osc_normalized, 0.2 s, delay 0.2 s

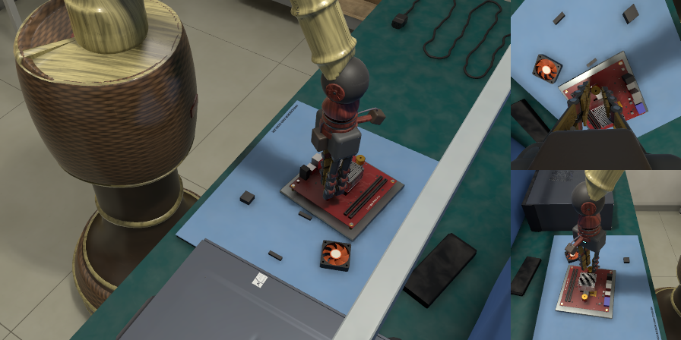R 543 -202 89, 0 0 -100, -53 85 0, 25. Camera 521 -964 997, -11 64 -76, 99 17 0

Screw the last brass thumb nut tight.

[0.006, -0.020, 0.000, -0.007, -0.002, 0.702, 0.62]
